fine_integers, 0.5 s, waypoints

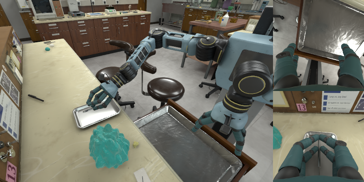R 560 -529 858, 86 -22 -47, -24 -97 1, 0, tips 19 -5 131, 19 8 131, -19 12 131, -19 -8 131. L 407 -61 883, 0 0 -100, 0 -100 0, 112, tips 19 66 131, 19 -66 131, -19 -66 131, -19 66 131. Camera 781 -101 1263, -63 -50 -60, -63 78 1
55952,-52880,85804,25698,-3105,15400,0,1857,-489,13076,1857,804,13057,-1857,1155,13147,-1857,-833,13109,40662,-6068,88310,-31396,-11,34,11170,1858,6611,13104,1857,-6610,13103,-1857,-6609,13103,-1857,6615,13101

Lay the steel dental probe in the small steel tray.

56169,-53024,84458,25705,-3107,15392,8,1857,-243,12976,1857,504,12957,-1857,435,12872,-1857,-297,12891,40657,-6059,88309,-31406,-12,18,11170,1858,6611,13104,1857,-6610,13103,-1857,-6609,13103,-1857,6615,13101
